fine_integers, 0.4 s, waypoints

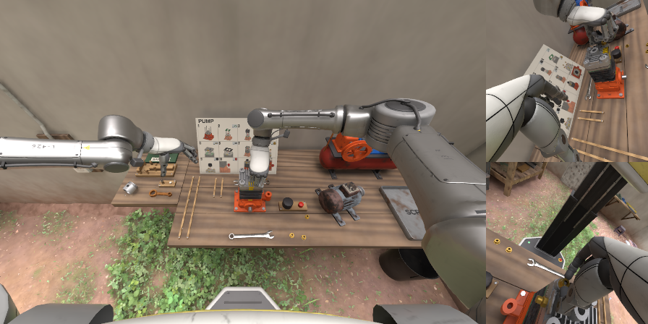R 530 -64 218, 3 3 -100, -99 15 -3, 5, tips 17 36 122, 19 66 124, 7 47 80, -11 44 71. L 548 235 280, 0 0 -100, -62 79 0, 104, tips 9 10 133, 25 -111 135, 7 -113 136, -11 -113 132. Base. Head 0 49. Camera 135 2 782, 66 0 -75, 0 -100 0
52956,-6395,21815,-20247,23478,-3,461,1722,3572,12230,1889,6600,12410,672,4705,7961,-1059,4361,7092,54812,23503,27971,-10273,29670,-16,10370,875,1006,13304,2467,-11119,13526,669,-11271,13559,-1129,-11296,13156,0,0,0,10,8499

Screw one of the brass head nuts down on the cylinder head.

53067,-6594,21694,-10912,29081,309,52,1787,4284,12015,1982,5786,12111,670,4712,7874,-1061,4374,7078,54817,23504,27967,-10274,29669,-9,10313,922,955,13308,2467,-11220,13518,662,-11260,13578,-1125,-11315,13151,-4,-6,-1,15,8498
